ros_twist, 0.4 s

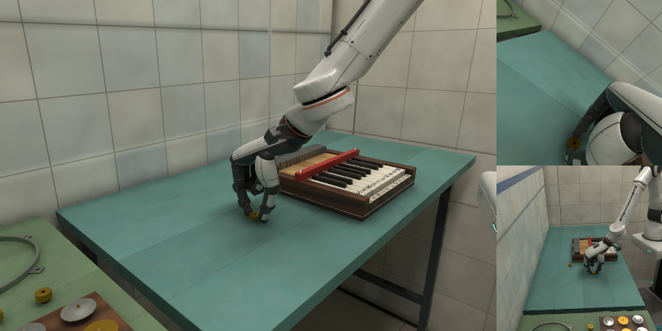R 619 129 23, 3 -1 -100, 94 -34 3, 10, tips 21 41 177, 22 83 179, 9 62 105, -14 57 93, -30 56 84. Base. Camera 346 758 350, 39 -86 -31, -91 -41 -1

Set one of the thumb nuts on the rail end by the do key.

twist: {linear: {x: -0.025, y: -0.061, z: 0.072}, angular: {x: 0.00, y: 0.01, z: -0.11}}
gripper: {position: 0.000}
thumb: {thumb_x: 0.003, thumb_y: 0.026, thumb_z: -0.008}
index: {index_x: 0.005, index_y: -0.022, index_z: -0.007}
middle: {middle_x: 0.000, middle_y: 0.000, middle_z: -0.012}
ring: {ring_x: 0.000, ring_y: 0.000, ring_z: -0.012}
little: {little_x: 0.002, little_y: 0.003, little_z: -0.010}
cmd_vel: {linear: {x: 0.000, y: 0.000}, angular: {z: 0.000}}
